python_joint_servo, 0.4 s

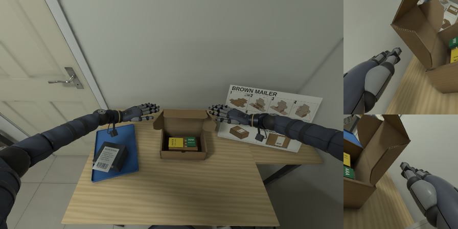R joints 64 53 -98 66 -3 38 69, 600 -266 117, 24 40 -88, 47 75 47, 28, tips 55 104 74, 26 140 101, 4 154 102, -18 145 97, -40 123 85. L joints 53 41 -76 69 -37 32 92, 616 141 115, 22 -41 -88, -42 78 -47, 30, tips 56 -104 74, 26 -144 97, 4 -153 102, -18 -145 97, -40 -123 85. Torso joints 786. Base. Head 0 48. Camera 129 0 716, 67 0 -74, 0 -100 0
right.servo_j([1.110, 0.933, -1.707, 1.158, -0.058, 0.664, 1.197])
right.gripper.move(0.028)
right.move_thumb(0.055, 0.104, 0.074)
right.move_index(0.026, 0.140, 0.101)
right.move_middle(0.004, 0.154, 0.102)
right.move_ring(-0.018, 0.145, 0.097)
right.move_little(-0.040, 0.123, 0.085)
left.servo_j([0.926, 0.722, -1.334, 1.198, -0.646, 0.556, 1.603])
left.gripper.move(0.030)
left.move_thumb(0.056, -0.104, 0.074)
left.move_index(0.026, -0.144, 0.097)
left.move_middle(0.004, -0.153, 0.102)
left.move_ring(-0.018, -0.145, 0.097)
left.move_little(-0.040, -0.123, 0.085)
torso.move(0.786)
base.move(0.000, 0.000, 0.000)
head.move(-0.002, 0.836)

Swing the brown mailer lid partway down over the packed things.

right.servo_j([1.110, 0.919, -1.708, 1.247, -0.065, 0.560, 1.208])
right.move_index(0.027, 0.143, 0.097)
right.move_ring(-0.018, 0.144, 0.098)
left.servo_j([0.943, 0.697, -1.382, 1.257, -0.674, 0.468, 1.656])
left.move_index(0.027, -0.144, 0.097)
left.move_little(-0.040, -0.124, 0.085)
head.move(-0.004, 0.838)
